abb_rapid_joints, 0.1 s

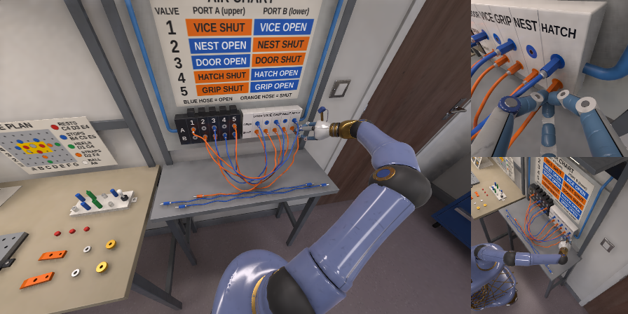R joints 71 50 47 65 34 64 32, 628 -284 206, 73 56 -40, 33 -79 -51, 0, tips 0 -9 147, 4 3 144, -9 3 147. Torso joints 424. Base. Head -10 41. Camera 20 136 617, 74 -13 -66, -18 -98 0
MoveAbsJ [71.0,50.2,46.9,64.5,34.2,64.0,32.3], vmax, fine, tool0;
g_MoveTo 0.0;
Set_thumb [0.0,-8.9,146.7];
Set_index [4.4,2.6,144.3];
Set_middle [-8.9,3.2,147.3];
Set_torso [424.2];
Set_base [0.0,0.0,0.0];
Set_head [-10.1,41.1];

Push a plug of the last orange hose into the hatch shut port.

MoveAbsJ [72.4,49.1,47.4,67.3,35.1,62.7,31.2], vmax, fine, tool0;
Set_thumb [0.0,-2.3,143.7];
Set_index [16.4,10.6,150.4];
Set_middle [0.6,0.0,142.5];
Set_base [0.6,0.0,0.1];
